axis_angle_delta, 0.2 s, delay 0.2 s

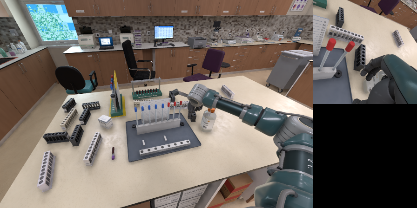R 530 -491 185, 3 2 -100, 62 -79 0, 47, tips 15 15 125, 24 79 126, 6 76 126, -10 40 66, -22 39 60. Base. Head -29 35. Camera 130 -49 657, 71 -39 -58, -48 -88 0

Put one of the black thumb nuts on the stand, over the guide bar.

position: 2.6 -2.9 -3.8; rotation: 0.04 -0.02 1.00 20.8; gripper: 3.8; thumb: 0.0 0.7 -0.1; index: 0.0 -0.9 -0.1; middle: 0.0 -0.5 -0.1; ring: 0.0 0.0 -0.1; little: 0.0 0.0 0.0
base: 0.0 0.0 0.0
head: 0.1 -0.1
